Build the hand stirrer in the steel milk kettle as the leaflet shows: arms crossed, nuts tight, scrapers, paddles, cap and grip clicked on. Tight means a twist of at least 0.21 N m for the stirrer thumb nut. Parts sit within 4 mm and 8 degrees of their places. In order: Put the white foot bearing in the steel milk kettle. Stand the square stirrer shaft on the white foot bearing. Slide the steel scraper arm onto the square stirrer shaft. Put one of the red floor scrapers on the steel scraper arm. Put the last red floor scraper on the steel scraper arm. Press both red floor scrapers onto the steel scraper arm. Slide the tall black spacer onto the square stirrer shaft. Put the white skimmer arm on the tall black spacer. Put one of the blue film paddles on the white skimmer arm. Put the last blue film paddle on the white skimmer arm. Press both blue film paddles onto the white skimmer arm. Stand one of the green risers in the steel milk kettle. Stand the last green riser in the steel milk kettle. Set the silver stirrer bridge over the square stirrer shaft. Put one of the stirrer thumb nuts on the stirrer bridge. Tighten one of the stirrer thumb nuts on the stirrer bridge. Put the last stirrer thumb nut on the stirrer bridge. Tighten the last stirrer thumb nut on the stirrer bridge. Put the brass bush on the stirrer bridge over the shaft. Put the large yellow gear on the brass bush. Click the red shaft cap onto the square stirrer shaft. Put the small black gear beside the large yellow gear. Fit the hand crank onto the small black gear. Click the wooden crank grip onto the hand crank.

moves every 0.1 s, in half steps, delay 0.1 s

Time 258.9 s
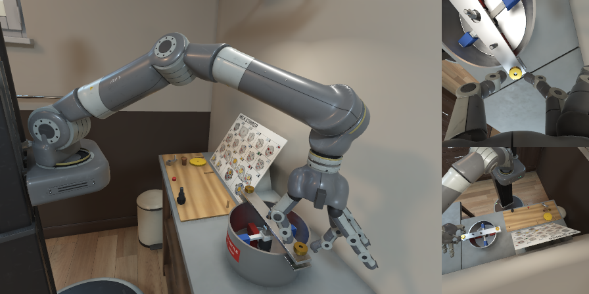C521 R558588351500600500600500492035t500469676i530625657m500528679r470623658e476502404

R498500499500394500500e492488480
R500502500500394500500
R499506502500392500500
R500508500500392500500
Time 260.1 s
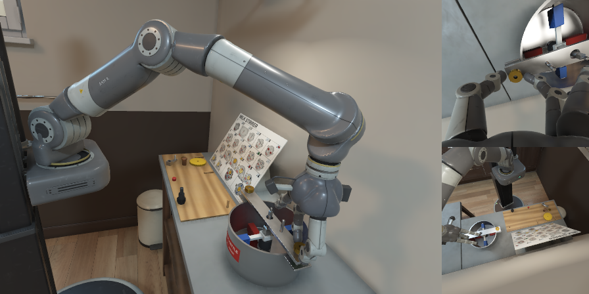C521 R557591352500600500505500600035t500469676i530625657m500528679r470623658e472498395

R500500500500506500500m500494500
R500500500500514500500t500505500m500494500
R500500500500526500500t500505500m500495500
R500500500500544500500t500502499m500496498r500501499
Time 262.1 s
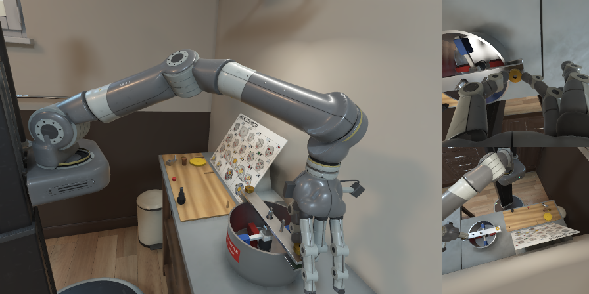C521 R558591351500600500489500401024t500475675i530599675m500522678r470606671e483514416

R498500499500608500500e515534519
R498500499500608500500i500497501r500498501
R500500500500608500500r500499500
R500500500500608500500e513540513
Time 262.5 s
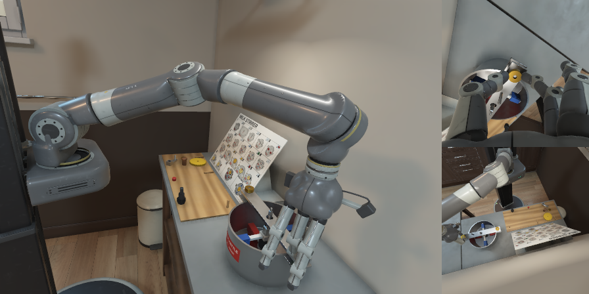C521 R558591351500600500425500433024t500475676i530597676m500522678r470602674e485520419

R500498500500608500500i500498500r500498501
R500500500500608500500r500496502
R500500500500608500500
R500500500500604500500e511542504
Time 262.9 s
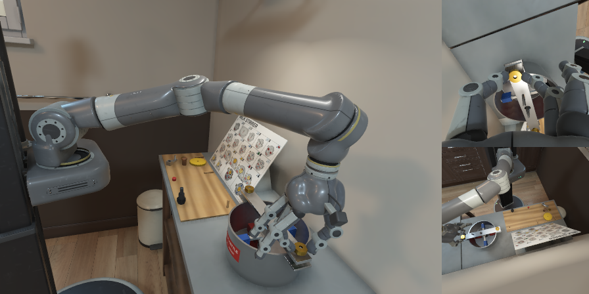C521 R557591351500600500402500521024t500475676i530594676m500522678r470599675e488530421

R500500500500582500500
R500500500500554500500
R498498499500526500500
hold
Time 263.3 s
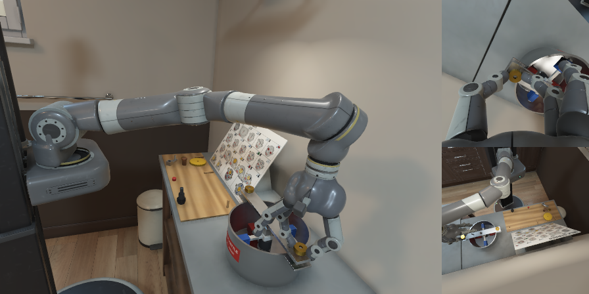C521 R558591352500600499428500569024t500475676i530594676m500522678r470598675e489535422

R500498500500500500500
hold
Rt500507498m500489497r500499500
R500494500500494500500t500502499m500496499
R500490500500486500500t500499500m500501500r500501500
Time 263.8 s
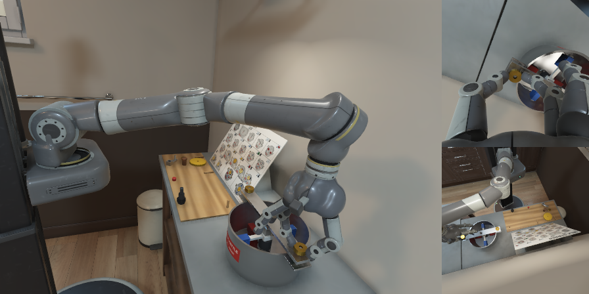C521 R558591352500600499428500569024t500475676i530594676m500522678r470597676e489535422

R498486499500472500500t500498500m500502500r500501500
R498486499500456500500t500496500m500503499
R500490500500430500500t500495500i500504498m500505500r500503498
R502494501500404500500t500497500i500514493m500504500r500514491e492466493
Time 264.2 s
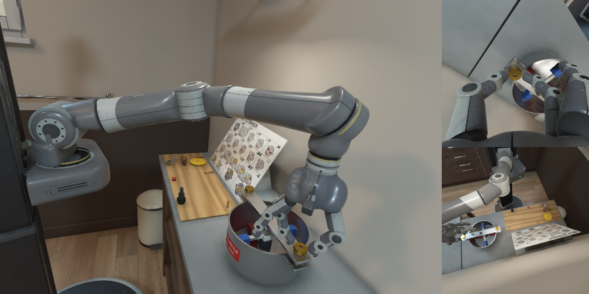C521 R557589351500600500408500539031t500471676i530595676m500526678r470598675e488529421

R500494500500392500500t500498500i500522488r500516490
R498498499500392500500i500518489r500516489
R499498502500392500500i500513491r500513491
R499500502500392500500i500510492r500510492e489466488
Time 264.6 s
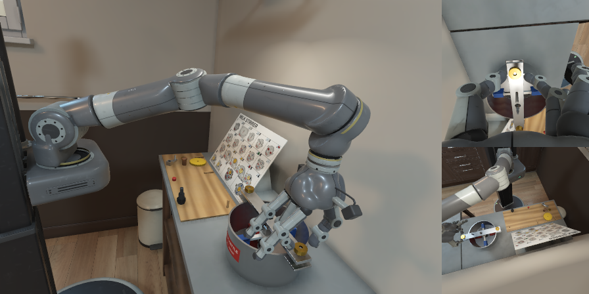C521 R557588351500600500409500458035t500470676i530616663m500528678r470618663e485520419

R500500500500392500500r500507495
R500500500500392500500i500505496
R500498500500392500500r500504497e488472484
R498498499500392500500r500502498
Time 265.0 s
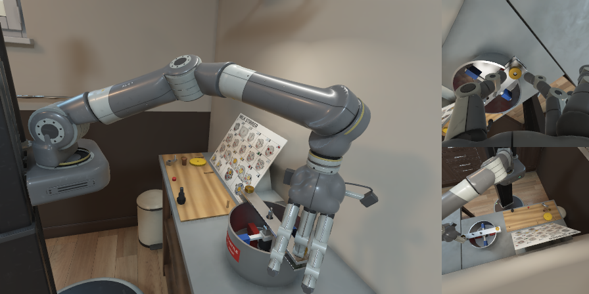C521 R557588351500600500471500404035t500469676i530624657m500528678r470624658e482514415

R499498502500392500500
R500498500500394500500
R498500499500394500500r500503497
R500500500500392500500e490480480
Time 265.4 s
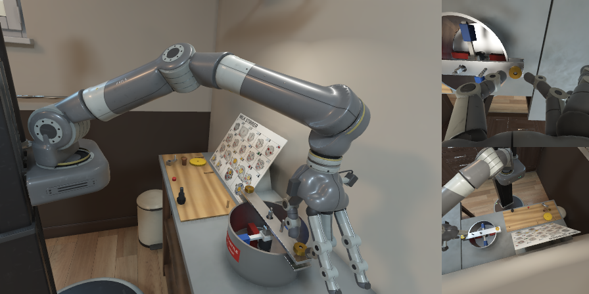C521 R558588351500600500542500409035t500469676i530624657m500528678r470622660e480509412

R500498500500392500500
R500500500500392500500
R500500500500392500500
R500500500500392500500
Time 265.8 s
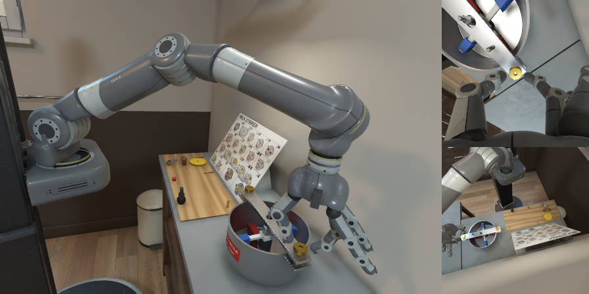C521 R557588351500600500598500481035t500469676i530624657m500528678r470622659e476503405

R499498502500392500500
R497498501500392500500e491488482
R500502500500394500500
R500506500500394500500
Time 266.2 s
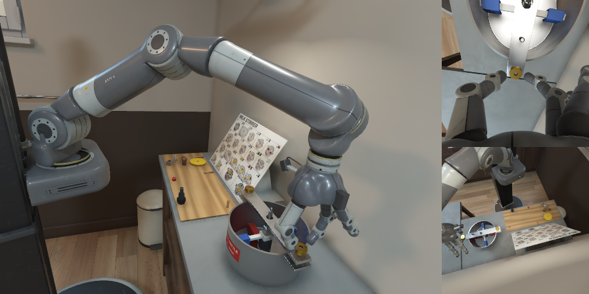C521 R557588352500600500580500560035t500469676i530624657m500528678r470622659e474500401

R501508498500392500500
R498510499500396500500
R499512502500420500500
R502510501500446500500
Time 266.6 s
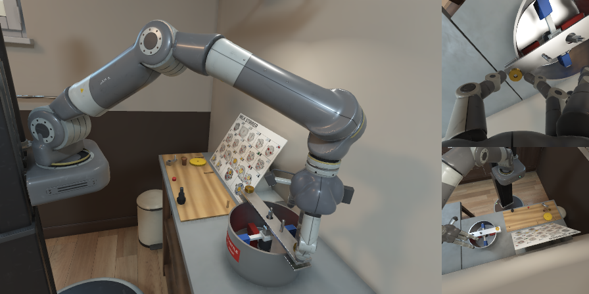C521 R557590352500600500523500597035t500469676i530624657m500528678r470622659e472498396

R500504500500474500500
hold
R500500500500500500500
hold
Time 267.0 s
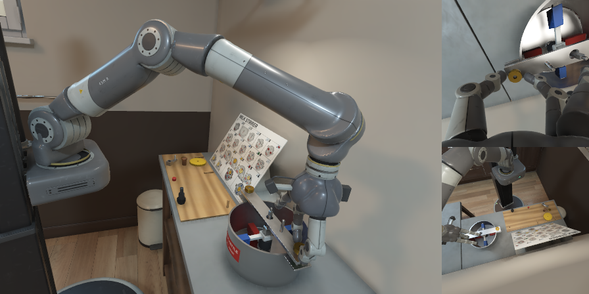C521 R558591352500600500505500600035t500469676i530624657m500528678r470622659e472498394

hold
hold
hold
R500500500500506500500t500505500m500494500r500502498
R500500500500514500500
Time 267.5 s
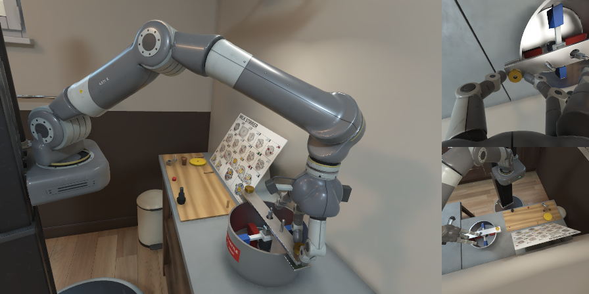C521 R558591352500600500505500600035t500469676i530624657m500528678r470622659e472498394

R500500500500528500500m500494500
R499500502500544500500t500505500m500499499r500503497
R500500500500570500500m500500499
R498500499500596500500t500503499i500499501m500493498r500503497e512510529
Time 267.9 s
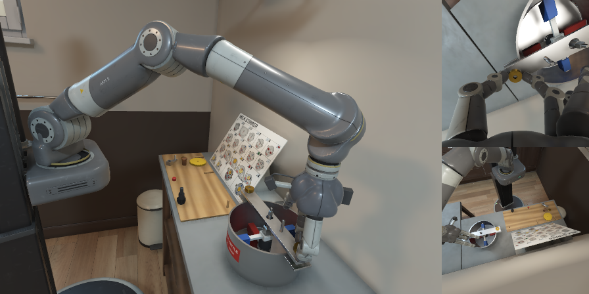C521 R558591352500600500527500596027t500474676i530624657m500524679r470621660e472499395

R499500502500608500500t500505498i500494505m500487496r500499500
R499500502498608499500t500508497i500493506m500482494r500495504
R498500499499608502500i500492506m500484495r500493505
R498498499500608500500t500509497i500492506r500495504
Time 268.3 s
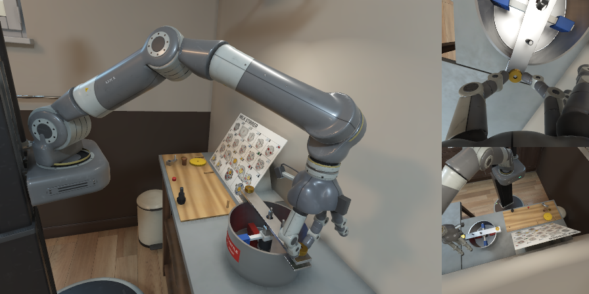C521 R558591352500600500592500540024t500475676i530619662m500523678r470615665e476502403

R498498499500608500500i500492506r500497502
R498500499500608500500i500492505r500499500
R498500499500608500500i500492505r500499501e514520528
R498498499500608500500i500492505r500496502
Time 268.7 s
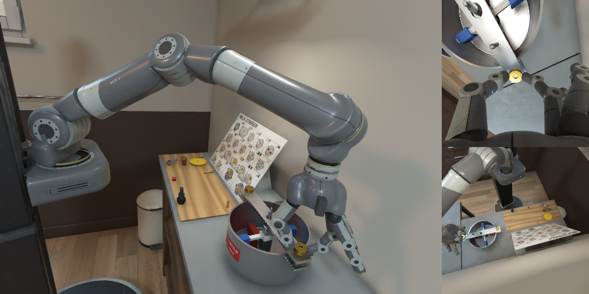C521 R558591351500600500591500459024t500475675i530609669m500523678r470608670e478506408

R498500499500608500500i500492505r500494503
R498500499500608500500i500492504r500496502
R498500499500608500500i500493503r500495503
R498500499500610500500i500495502r500494503e515530524
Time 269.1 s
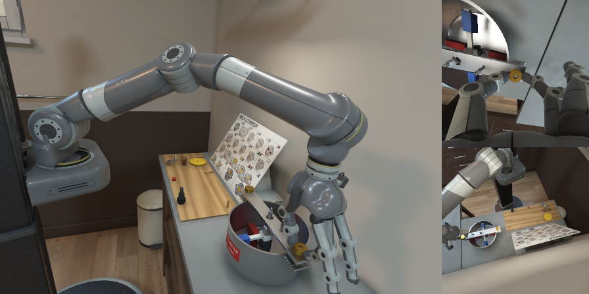C521 R558591352500600500531500405024t500475675i530599674m500523678r470604672e481510413

R498500499500608500500i500496502r500495502
R498500499500608500500
R498500499500608500500r500497501
R498500499500608500500e515538518
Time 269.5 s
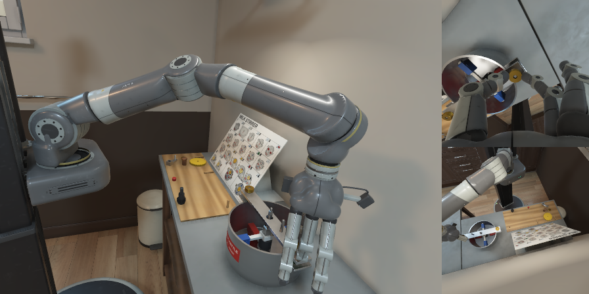C521 R558591351500600500449500414024t500475676i530595676m500522678r470598675e484517418

R500500500500608500500
R500500500500608500500
R500500500500608500500
R500500500500608500500
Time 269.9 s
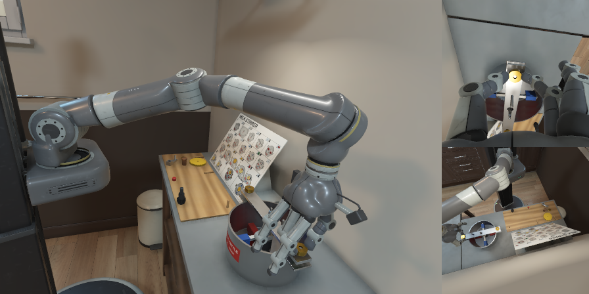C521 R558591351500600500402500480024t500475676i530594677m500522678r470596676e487525421

R500500500500608500500e513544506
R500500500500604500500
R500500500500582500500
R500500500500554500500
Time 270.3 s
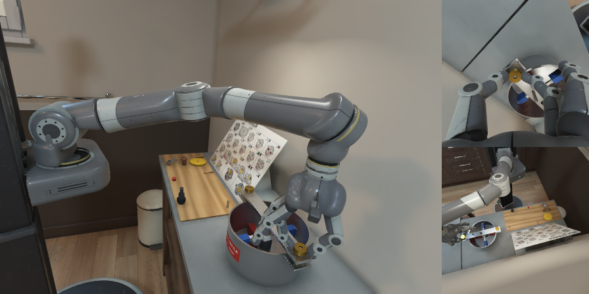C521 R558591352500600500417500556024t500475676i530594677m500522678r470596676e489534422

R500500500500526500500
hold
hold
hold
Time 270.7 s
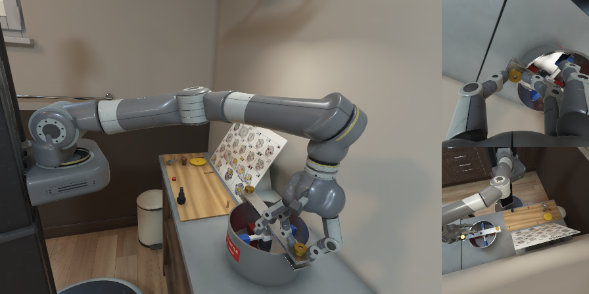C521 R558591352500600499428500570024t500475676i530594677m500522678r470596676e489535422

hold
R501494498500494500500t500505499m500493498
R501490498500486500500t500501500m500499500
R498486499500474500500t500498500m500501500
R498484499500456500500t500497500m500502499
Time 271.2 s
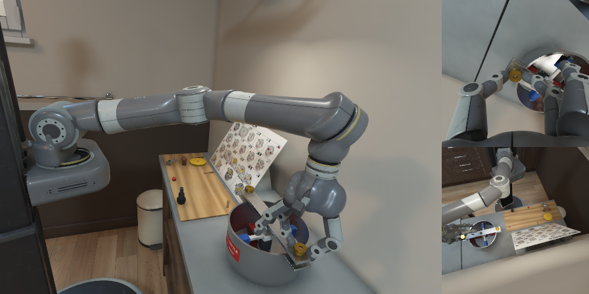C521 R558591351500600500423500564025t500475676i530594677m500524679r470596676e489532422

R500488500500428500500t500495500m500503499e493472496
R502494501500404500500i500513494m500505500r500512494e492468493
R499498502500394500500i500517491r500517491
R497498501500392500500i500517490r500516490
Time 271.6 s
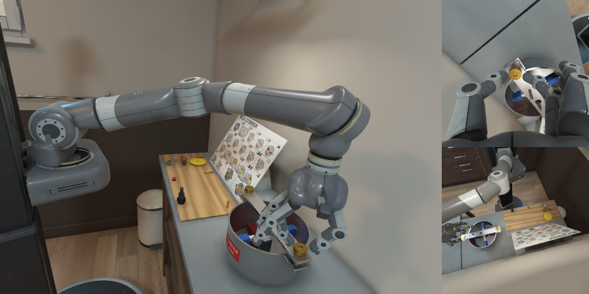C521 R558588351500600500400500509033t500470676i530601674m500527678r470602673e486525420

R498498499500392500500i500514490r500515489
R500498500500392500500i500514490r500513490e492468485
R500498500500392500500i500511491r500510492
R499500502500392500500
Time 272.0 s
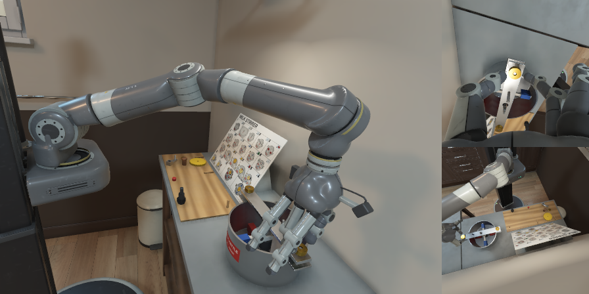C521 R557588351500600500427500432035t500470676i530620661m500528678r470621660e484517417

R500500500500392500500r500502498
R500498500500392500500
R500498500500392500500e489474482
R500498500500392500500
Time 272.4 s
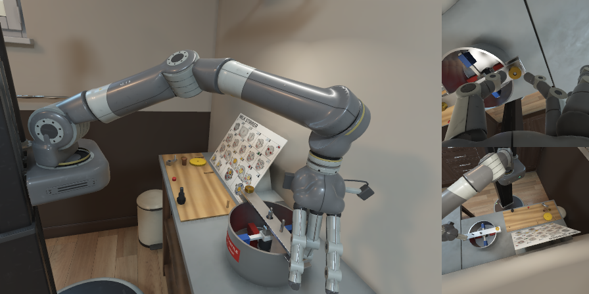C521 R558588352500600500502500400035t500470676i530624657m500528678r470624657e481510413

R499500502500392500500
R498500499500392500500
R498500499500394500500
R500498500500394500500e490484478
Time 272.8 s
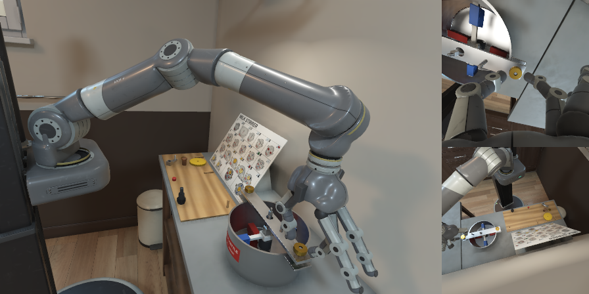C521 R557588351500600500576500435035t500470676i530624657m500528678r470624657e478504408

R500498500500392500500
R500500500500392500500
R500500500500392500500
R500500500500392500500
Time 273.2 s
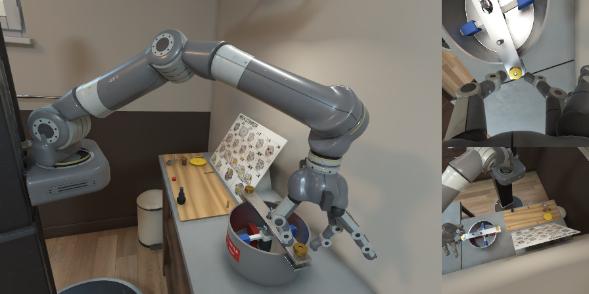C521 R557588351500600500599500512035t500470676i530624657m500528678r470624657e475501402

R500502500500394500500
R499504502500394500500e494494481
R500508500500392500500
R500512500500396500500
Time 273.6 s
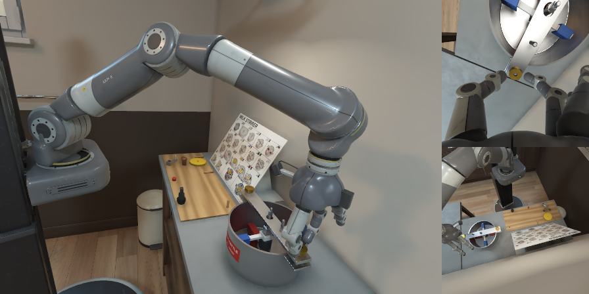C521 R558589351500600500557500582035t500470676i530624657m500528678r470624657e473499397

R498512499500420500500
R500510500500448500500
R500504500500474500500
R500500500500492500500
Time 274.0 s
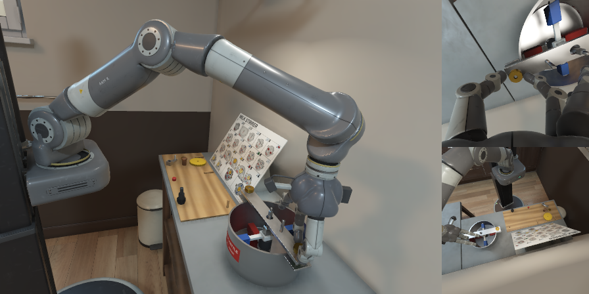C521 R557591352500600500507500600035t500470676i530624657m500528678r470624657e472498394

R500500500
hold
hold
hold
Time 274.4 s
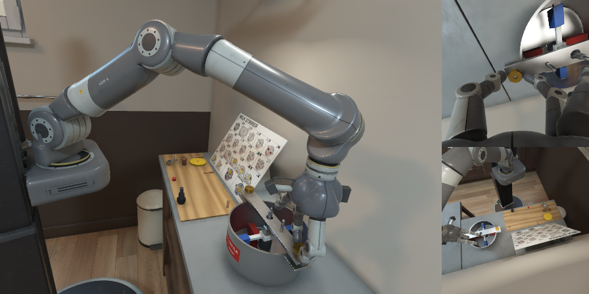C521 R558592352500600500505500600035t500470676i530624657m500528678r470624657e472498394

R498498499500506500500t500505500m500495500
R500500500500514500500
R500500500500528500500t500505500m500494500
R500500500500544500500t500505500m500495500
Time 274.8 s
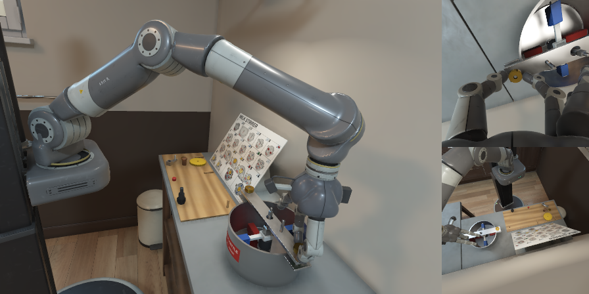C521 R557592351500600500513500599028t500473676i530624657m500524678r470624657e472498394

R499500502500570500500t500501500m500497499
R500500500500596500500t500505498i500497503m500491497r500497503
R500500500500608500500t500508497i500493506m500486495r500493506e514512530
R500500500500608500500t500509496i500493506m500485494r500493506
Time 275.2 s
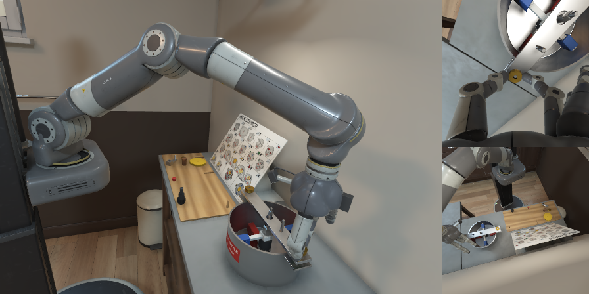C521 R558592351500600500567500574025t500475676i530623658m500523678r470623658e473500398

R500500500500608500500t500509497i500492506m500484494r500492506
R498500499500608500500i500492506r500492506
R498498499500608500500i500492506m500485495r500492506
R498498499500608500500i500492505r500492505
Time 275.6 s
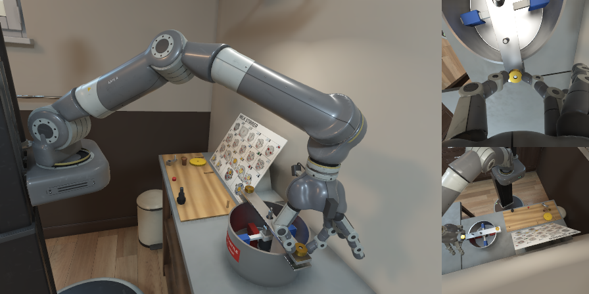C521 R558592352500600500599500489024t500475675i530612667m500523678r470612667e477503405

R498500499500608500500t500509497i500492505r500492505e514520528
R498500499500608500500i500492505r500492505
R498500499499608502500i500492505r500492505
R498500499500608500500
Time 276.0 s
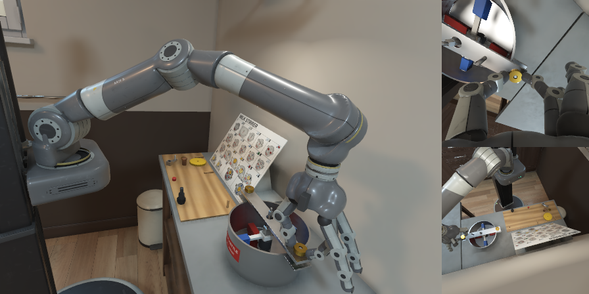C521 R558592352500600500567500425024t500475675i530604672m500523678r470604672e479507409

R498500499500608500500
R498500499500608500500e515530526
R498500499500608500500
R498500499500608500500
